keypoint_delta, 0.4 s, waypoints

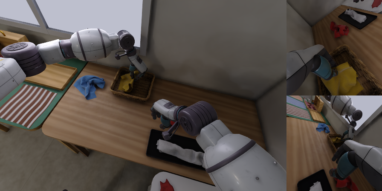R 113 585 277, 0 100 -1, -44 1 90, 31, tips 21 32 153, 30 84 155, 6 84 155. L -7 672 614, -21 98 6, -94 -22 26, 0, tips 21 -46 153, 31 -63 155, 6 -60 154. Base. Camera 777, 6 81 58, 100 -7 0

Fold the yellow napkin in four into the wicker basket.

R500500500502500496497500504t500500500i500499500m500500500 L511508497493499502493500502t501484495i499510496m500504498 B500500500
